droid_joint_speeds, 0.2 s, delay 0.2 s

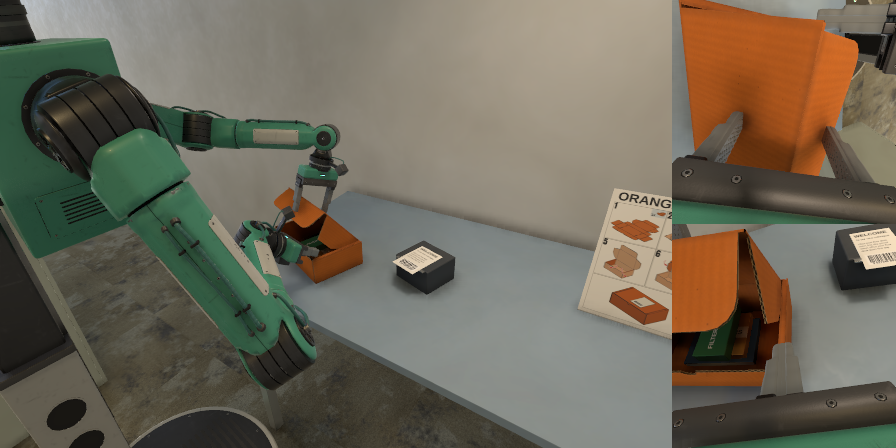R joints 13 28 -62 111 -29 -74 76, 504 -111 114, 82 -7 -57, -9 -100 0, 0. L joints 63 4 -76 60 74 -102 -50, 593 -14 183, -34 9 -94, -90 24 35, 86. Torso joints 810. Base. Camera -69 -840 712, 59 64 -49, 70 -71 -8

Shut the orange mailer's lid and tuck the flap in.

[0.00, 0.00, 0.00, 0.00, 0.00, 0.00, 0.00, 1.00, 0.00, 0.00, 0.00, 0.00, 0.00, 0.00, 0.00, 0.22, 0.000, 0.000, 0.000, 0.00]
